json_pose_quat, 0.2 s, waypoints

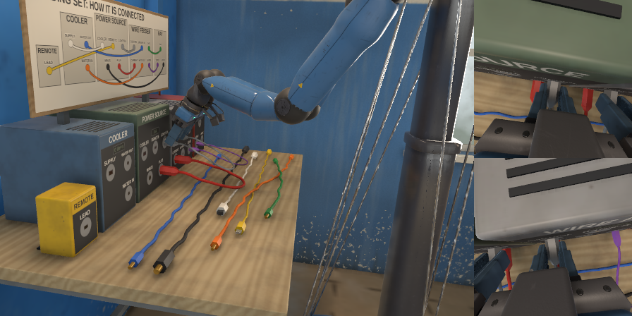R 652 -151 148, 50 -1 -87, 0 -100 1, 22. L 654 -46 149, 50 0 -87, -2 -100 -1, 22. Base. Camera 235 1119 427, 16 -95 -26, -98 -18 5
{"right": {"position": [0.652, -0.151, 0.148], "rotation": [0.003, 0.966, 0.001, 0.259], "gripper": 0.022}, "left": {"position": [0.654, -0.046, 0.149], "rotation": [0.001, -0.966, 0.009, -0.258], "gripper": 0.022}, "base": [0.000, 0.000, 0.000]}

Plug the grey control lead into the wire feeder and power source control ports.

{"right": {"position": [0.651, -0.151, 0.149], "rotation": [0.002, 0.966, 0.002, 0.260], "gripper": 0.000}, "left": {"position": [0.653, -0.046, 0.148], "rotation": [0.001, -0.966, 0.008, -0.259], "gripper": 0.000}}
